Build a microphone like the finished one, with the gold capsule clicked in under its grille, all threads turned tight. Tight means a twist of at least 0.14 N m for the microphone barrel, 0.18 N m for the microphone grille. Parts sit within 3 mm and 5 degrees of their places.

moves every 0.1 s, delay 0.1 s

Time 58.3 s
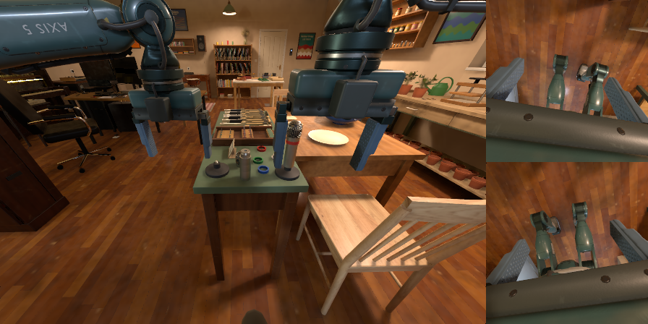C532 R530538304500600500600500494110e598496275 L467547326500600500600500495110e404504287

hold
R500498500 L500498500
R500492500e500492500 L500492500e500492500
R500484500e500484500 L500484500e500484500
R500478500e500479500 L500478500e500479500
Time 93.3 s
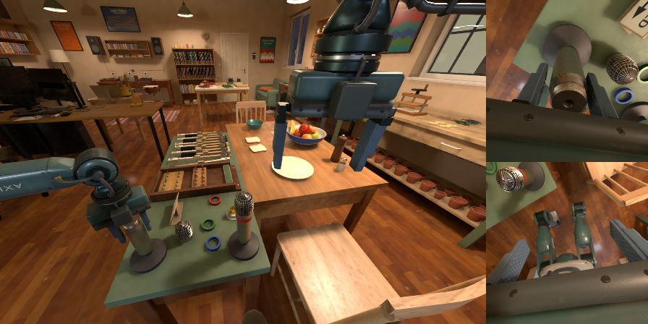C532 R530538304500600500600500494110e598496275 L429603316500600500565500576051e374536267

L500500500500440500500e501497500
L500500500500441500500
L500499500500444499460
L500500500500464499460
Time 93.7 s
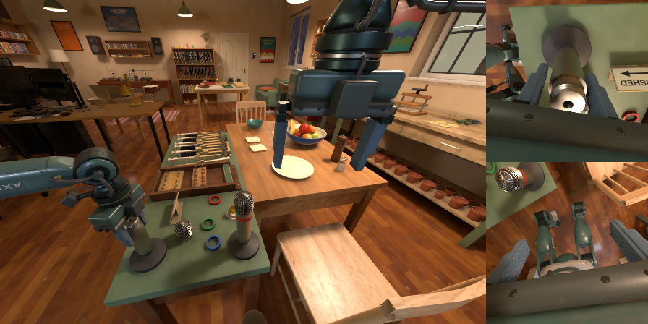C532 R530538304500600500600500494110e598496275 L429602316500600500495500600051e374535267

L500500500500486500460
L500501500500498500490
L500501500500504500490
L500505500500524500490
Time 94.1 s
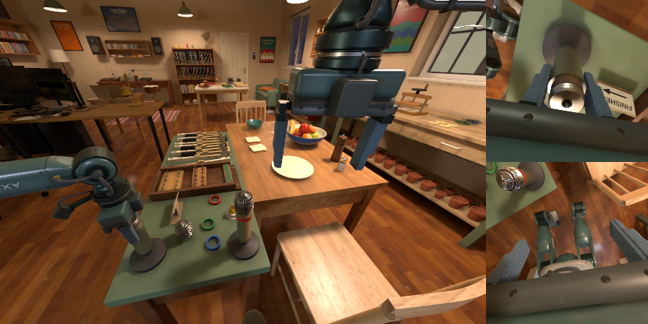C532 R530538304500600500600500494110e598496275 L429602317500600500463500593042e374535266

L500508500500547501500e501498502
L500509500500559501500
L500509499500561501500
L500509499501562501500
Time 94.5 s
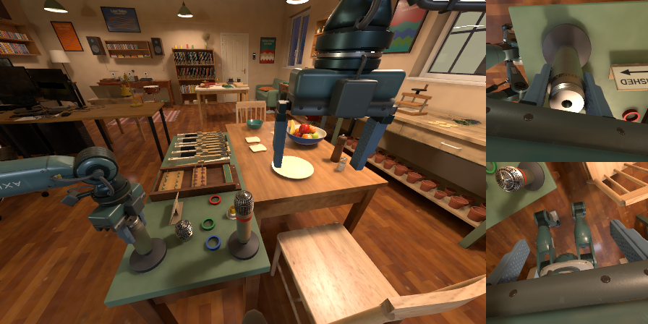C532 R530538304500600500600500494110e598496275 L429602317500600500528500596042e374535267

L500509499501562501500e500502501
L500509499501562500500
L500509499501560500500
L500509499501553500500e500502500
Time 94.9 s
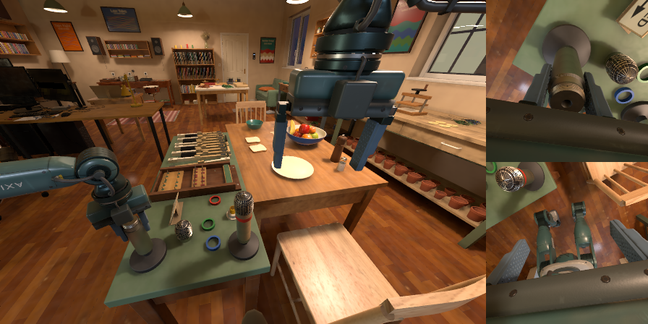C532 R530538304499600500600501494110e598496275 L429603317500600500592500540042e374536267

L500509499501544500500e500501500
L499509499500533500500e499502499
L499509498500524500500e499503499
L499509498500514500500e500503500
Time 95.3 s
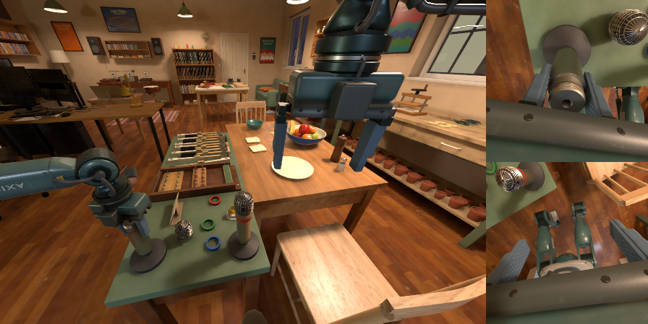C532 R530538304499600500600501494110e598496275 L429603317500600500599500489042e374536267

Le500501500
L499508499
hold
L499507499
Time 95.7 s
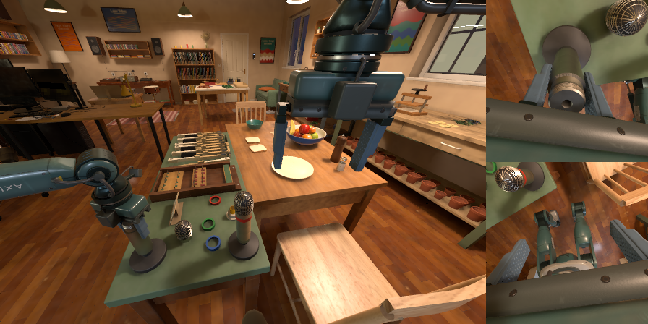C532 R530538304499600500600501494110e598496275 L429603317500600501598500478042e374536267

L499504499499501500500
L499501499499500500513
hold
L500500499
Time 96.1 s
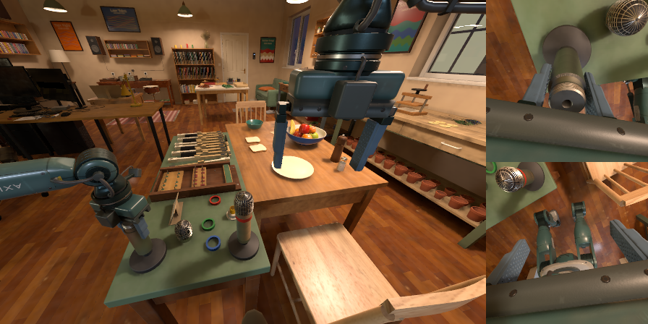C532 R530538304500600500600500494110e598496275 L429603317500600501598500479048e374536267

hold
hold
hold
L499486500500500500510
L500471500
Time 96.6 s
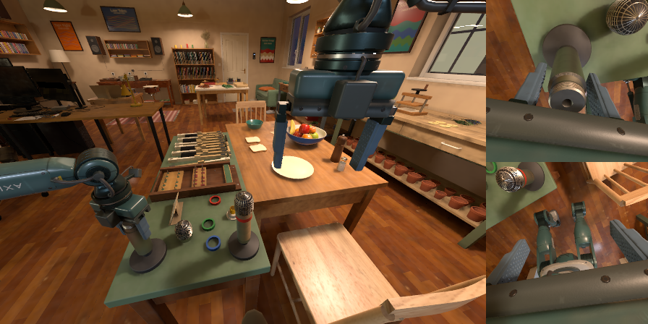C532 R530538304500600500600500494110e598496275 L429602316500600500598500478055e374535266

L502455502500498500500
L505448506500496500500
L516457521500494500500e516476521
L528476536500492500500e527472536
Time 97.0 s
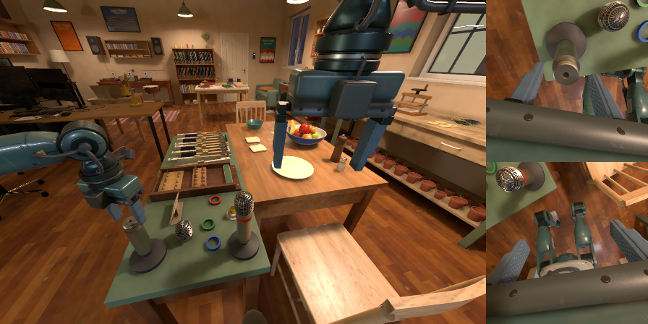C532 R530538304500600500600500494110e598496275 L430584318500600500598500482065e377529269

L535499546500491500500
L535518547500491500500
L534530546500491500500
L533535545500491500500
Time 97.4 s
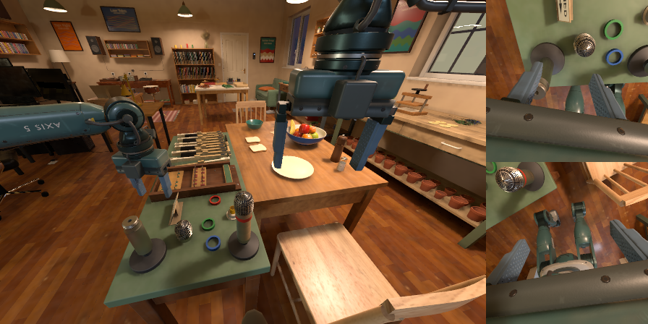C532 R530538304500600500600500494110e598496275 L442583335500600500600500493065e388523284

L532539543501491500500e540511537
L531541542501491500500e542515534
L530543541501491500500e543522531
L529543540501491499500e545526528
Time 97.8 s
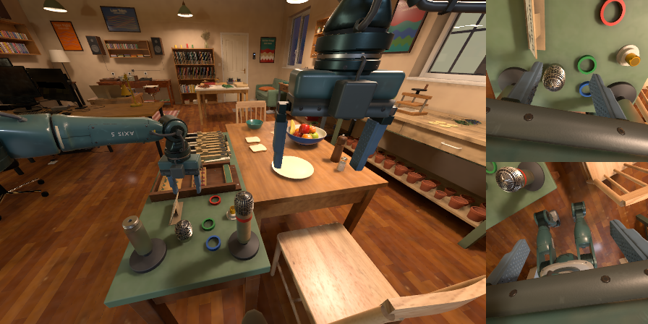C532 R530538304500600500600500494110e598496275 L457600355500600499600500508065e410530303

L528543538501492499500
L526542535501492500500
L519535526
L512527517501498500500
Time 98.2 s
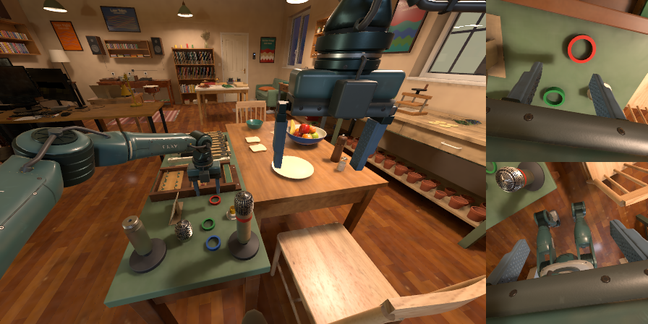C532 R530538304500600500600500494110e598496275 L468615368500600499598500519065e425539311

L505515509502499500500
hold
hold
L499501500500500500500
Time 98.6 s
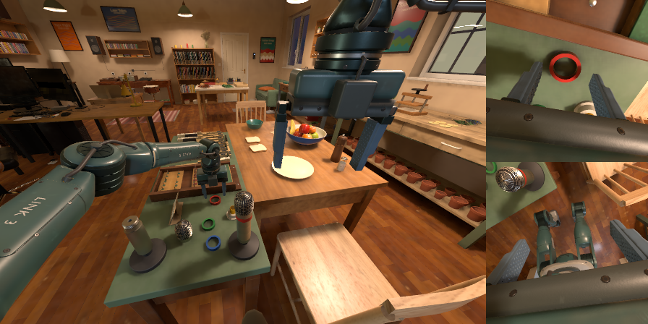C532 R530538304500600500600500494110e598496275 L471623373500600500598500521065e432545312

hold
hold
L500506499
L499512498
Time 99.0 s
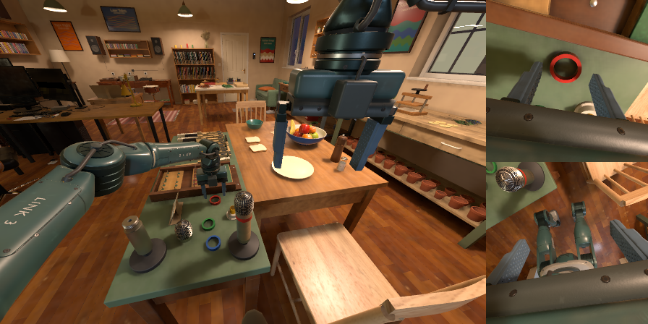C532 R530538304500600500600500494110e598496275 L471623373500600500598500521065e432546312

L499515498
L500513500
L500509500
L500506500500500500460
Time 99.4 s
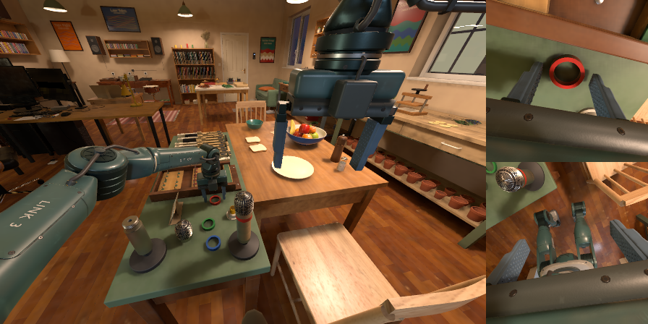C532 R530538304500600500600500494110e598496275 L471629372500600500598500521065e433549312

L500502500500500500460
L500500500500500500460
L500500500500500500460
L500500500500500500490
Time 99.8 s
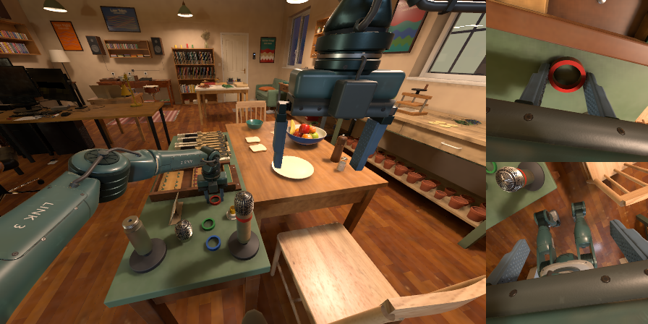C532 R530538304500600500600500494110e598496275 L471630372500600500598500521046e433549312

L500500500500500500490
L500500500500500500490
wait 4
L499487498500498500500
L496473494500495500500
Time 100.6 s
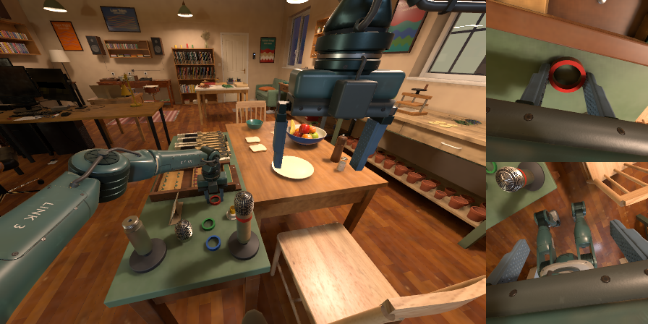C532 R530538304500600500600500494110e598496275 L470628372500600500598500522046e432548312

L488460485500490500500
L480457474499486500500
L474455466499484500500e455461481
L471458462499484500500
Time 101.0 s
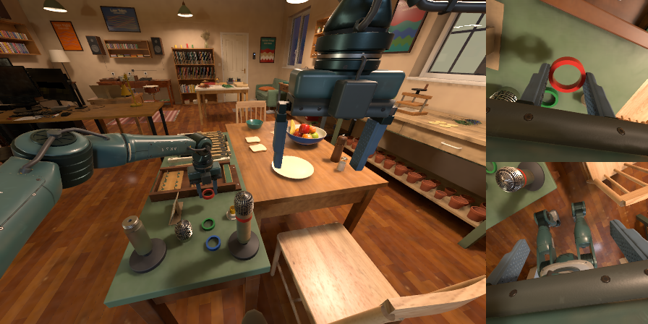C532 R530538304500600500600500494110e598496275 L463611363500600501592500539046e417534307

L470459460499483500500
L468461458499483500500
L468464457499483500500
L467466455499483500500
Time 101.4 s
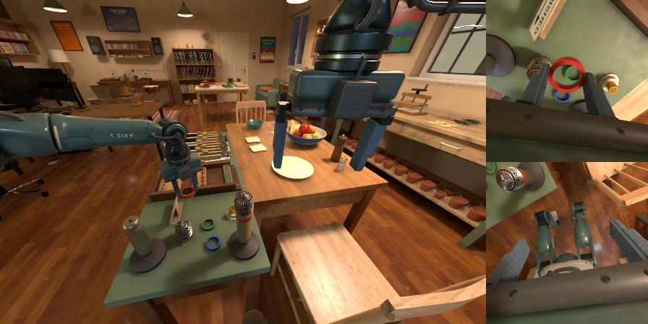C532 R530538304500600500600500494110e598496275 L451594346500600501580499560046e398524294

L466469454499483500500
L465472454498484500500e462496455
L464479453498484500500e464503453
L467487456499485500500
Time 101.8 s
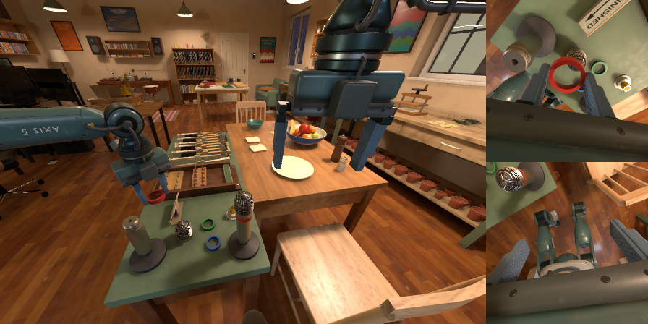C532 R530538304500600500600500494110e598496275 L438583329500600501566499575046e386522280

L475502467499489500500
L484514479499494500500
L492514491
L497506497
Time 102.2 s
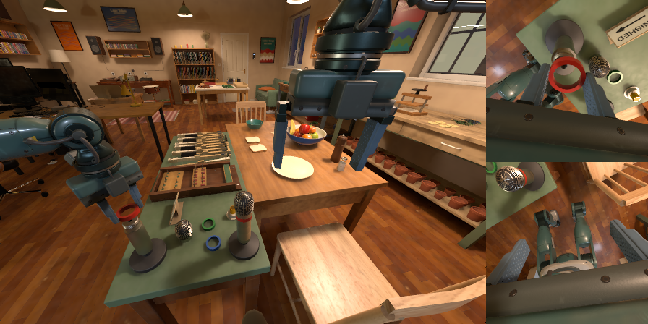C532 R530538304500600500600500494110e598496275 L429585317500600500555500583046e375529265

hold
hold
L500503500500499500500
L500507499
L500510499
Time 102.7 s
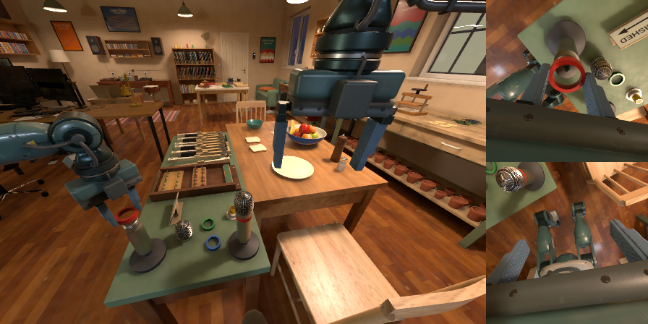C532 R530538304500600500600500494110e598496275 L429585317500600500555500583046e375529265

L500509500
L501510500
L500511500
L500511500
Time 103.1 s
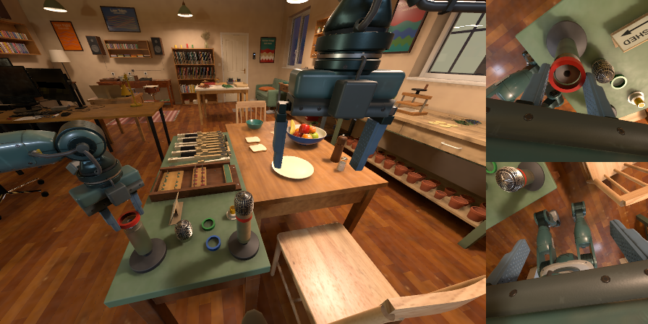C532 R530538304500600500600500494110e598496275 L429589316500600500555500584046e375530265

L500511500
L500508500
L500505501
hold
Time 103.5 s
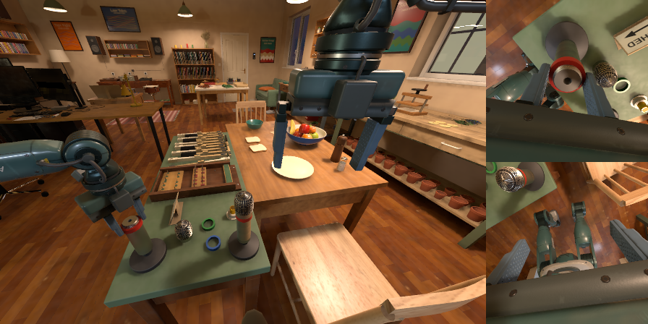C532 R530538304500600500600500494110e598496275 L429594316500600500555500584046e374531265

L500502500
hold
hold
L500502500500500500513
hold
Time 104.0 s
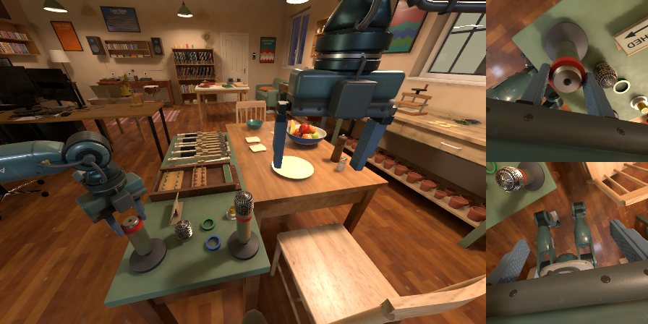C532 R530538304500600500600500494110e598496275 L429594317500600501555500584046e374531266

hold
hold
L500499500
hold
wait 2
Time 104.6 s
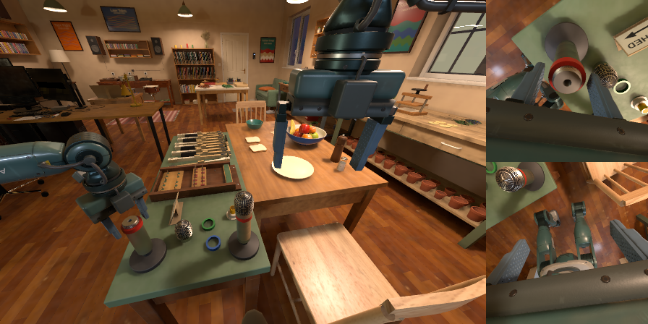C532 R530538304500600500600500494110e598496275 L429594316500600501555500584059e374532266

L500488500
L503476501500498500500e502490500
L513468508500492500500e510480511
L525469516499486500485e519473523
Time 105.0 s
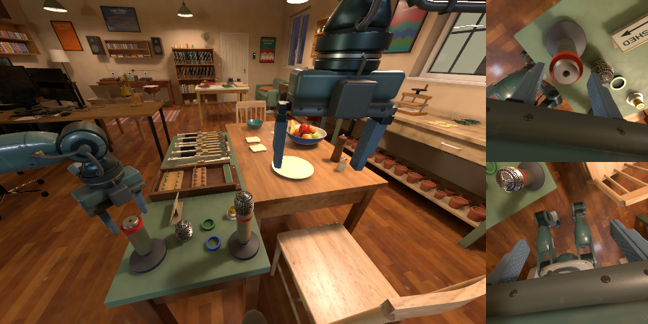C532 R530538304500600500600500494110e598496275 L431586318500600501551499586059e376528267

L538480523499483500500e529472535
L546494528500482500500e536476541
L549506530500482500500e540483542
L548513530500483499500e542490540
